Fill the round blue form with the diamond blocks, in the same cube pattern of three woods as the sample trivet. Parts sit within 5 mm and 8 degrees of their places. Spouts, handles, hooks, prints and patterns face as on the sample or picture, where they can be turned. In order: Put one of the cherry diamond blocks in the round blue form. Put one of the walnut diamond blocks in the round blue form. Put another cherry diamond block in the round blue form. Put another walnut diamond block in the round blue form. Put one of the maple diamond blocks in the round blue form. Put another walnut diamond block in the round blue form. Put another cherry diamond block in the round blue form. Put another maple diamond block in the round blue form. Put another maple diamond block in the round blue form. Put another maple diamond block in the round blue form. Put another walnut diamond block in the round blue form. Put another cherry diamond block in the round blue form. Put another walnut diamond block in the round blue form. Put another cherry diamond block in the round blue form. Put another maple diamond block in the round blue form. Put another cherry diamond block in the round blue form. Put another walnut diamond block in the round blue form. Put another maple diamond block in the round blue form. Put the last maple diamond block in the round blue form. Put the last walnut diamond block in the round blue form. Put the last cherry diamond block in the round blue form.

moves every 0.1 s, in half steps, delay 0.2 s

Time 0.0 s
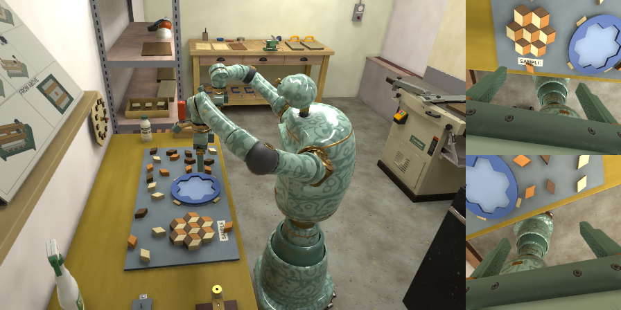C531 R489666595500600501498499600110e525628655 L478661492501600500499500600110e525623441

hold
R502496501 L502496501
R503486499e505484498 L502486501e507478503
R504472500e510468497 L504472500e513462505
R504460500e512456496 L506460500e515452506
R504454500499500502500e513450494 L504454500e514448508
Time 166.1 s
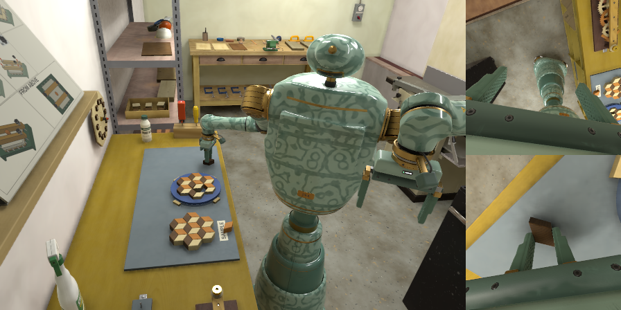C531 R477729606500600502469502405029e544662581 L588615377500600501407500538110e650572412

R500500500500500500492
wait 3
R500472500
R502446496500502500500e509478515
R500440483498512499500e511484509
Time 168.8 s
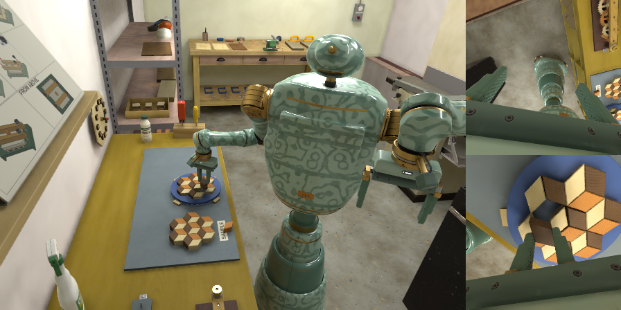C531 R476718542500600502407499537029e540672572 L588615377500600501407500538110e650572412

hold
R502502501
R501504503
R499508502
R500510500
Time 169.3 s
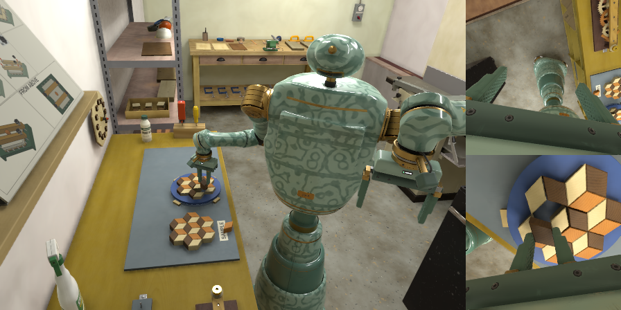C531 R476719542500600502407499537029e541672571 L588615377500600501407500538110e650572412

R500510500
R500510500
R502512501
R502512501
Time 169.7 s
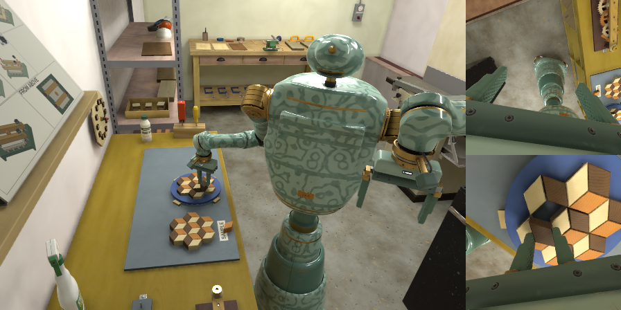C531 R476721542500600502407499537029e542673570 L588615377500600501407500538110e650572412

R500510500
R500510500
R499510502
R499508502
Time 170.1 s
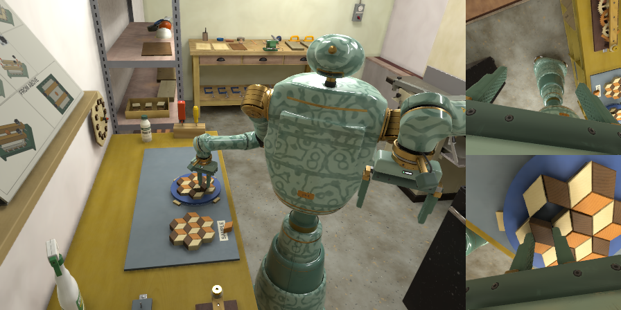C531 R476723542500600502407499537029e542674569 L588615377500600501407500538110e650572412

R501504503
R501502503
hold
hold
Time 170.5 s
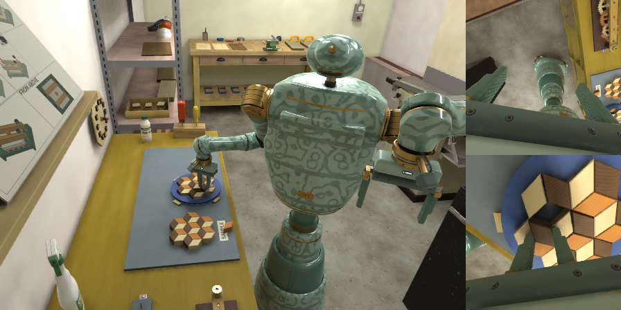C531 R476725542500600502407499537029e543674569 L588615377500600501407500538110e650572412

R500500500
hold
hold
R500500500500500500510
R500500500500500500506
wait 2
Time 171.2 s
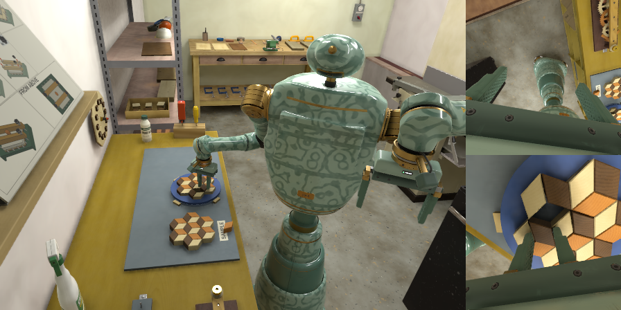C531 R476725542500600502407499537039e543674568 L588615377500600501407500538110e650572412

hold
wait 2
R500482500
R502468496500500500508e494494509
R509476482e498500499
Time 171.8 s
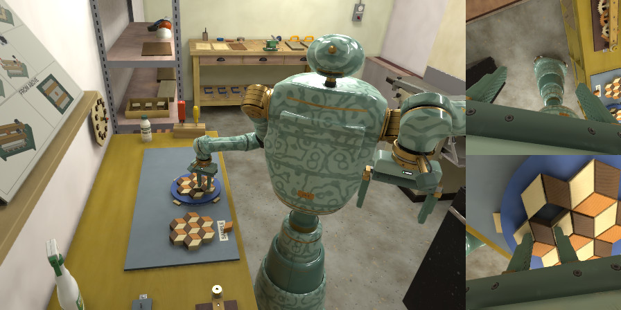C531 R476725542500600502407499537035e543674568 L588615377500600501407500538110e650572412

R518490462498496499500e502508490
R522496440498492499500e498516480
R521498422500490500500e489522469
R513500408500490500500e473530461
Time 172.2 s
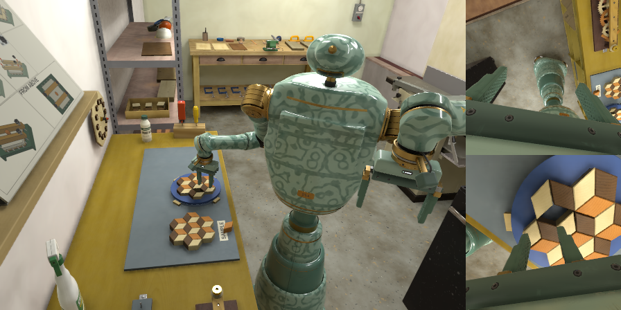C531 R478721538500600502407499536043e542674568 L588615377500600501407500538110e650572412

R508500402500490500500e464536451
R516500392498488499500e469536438
R530498389498488499500e483532430
R555498397500490500500e507524434
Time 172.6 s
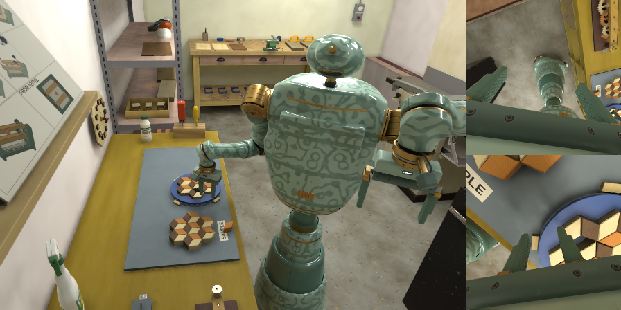C531 R481721519499600502404499529043e538681560 L588615377500600501407500538110e650572412

R574500407500490500500
R577506421498490499500e520506472
R571514438498490499500e507500492
R551516458498492499500e503500499
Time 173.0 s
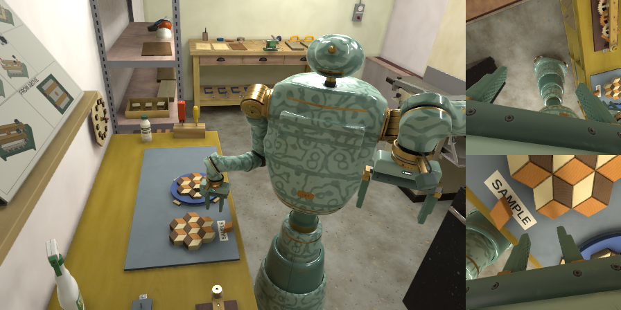C531 R492721496499600501402499521043e539686547 L588616377500600501407500538110e650572412

R534514475498494499500
R518508488
hold
hold
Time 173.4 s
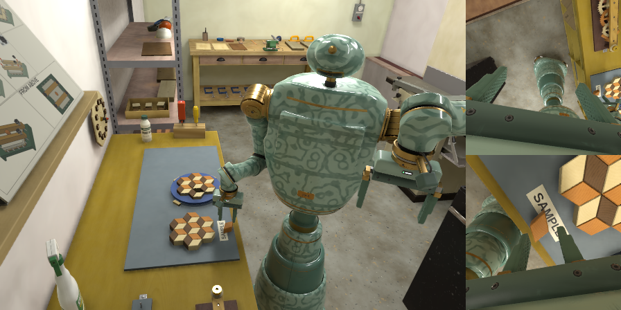C531 R503723486499600501401499515043e540686545 L588616377500600501407500538110e650572412

hold
R499510502501502498500
R498522504
R498524504502502501500
